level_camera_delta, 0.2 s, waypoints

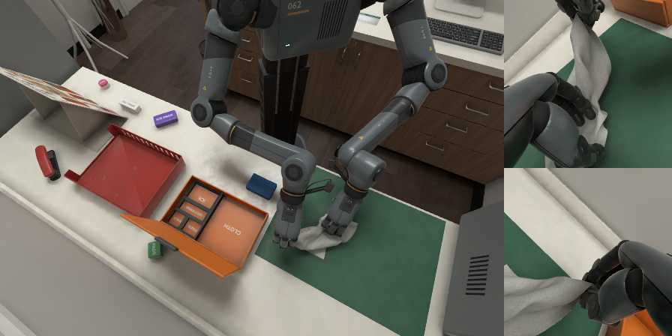R 71 721 137, -2 99 -14, -27 -14 -95, 0, tips 18 47 119, 25 61 125, 6 58 124, -13 53 121. L 214 783 204, -1 100 -2, 48 2 88, 34, tips 17 -21 123, 26 -70 124, 6 -73 124, -15 -73 121. Base. Camera 800, -5 89 45, 100 5 0

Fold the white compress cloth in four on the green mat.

R500500498500500501500t504521488i498478491m500490495r500500500 L500504498501500500488t501487497i500505499m500504500r501506500 B500500500
